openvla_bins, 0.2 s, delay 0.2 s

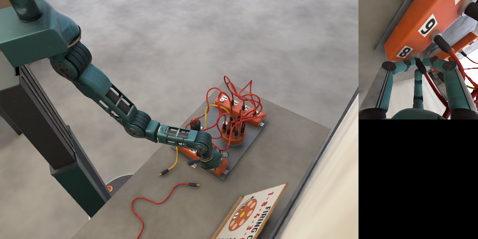R 184 171 1254, 49 7 87, 23 -97 -4, 20, tips 0 -16 152, 17 10 151, -16 9 150. Base. Camera 1180, -8 -64 -77

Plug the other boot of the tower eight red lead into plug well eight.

126 124 125 137 129 148 39 128 128 128 128 128 128 128 128 128 128 128 128
